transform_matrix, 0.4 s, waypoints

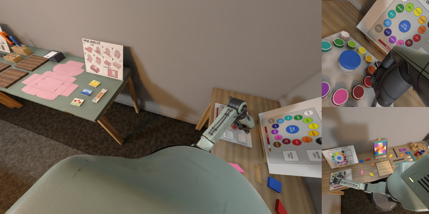R 646 -239 49, 0 0 -100, 31 -95 0, 0, tips 28 53 96, 23 58 149, 8 53 90, -13 48 80. Base. Camera 91 36 765, 49 29 -82, 51 -86 0
matrix: 0.950 0.313 -0.001 0.646 0.313 -0.950 0.003 -0.239 0.000 -0.004 -1.000 0.049; gripper: 0.000; thumb: 0.028 0.053 0.096; index: 0.023 0.058 0.149; middle: 0.008 0.053 0.090; ring: -0.013 0.048 0.080
base: 0.000 0.000 0.000

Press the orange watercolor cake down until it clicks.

matrix: 0.950 0.313 -0.002 0.660 0.313 -0.950 0.004 -0.263 -0.001 -0.004 -1.000 0.048; index: 0.023 0.057 0.149
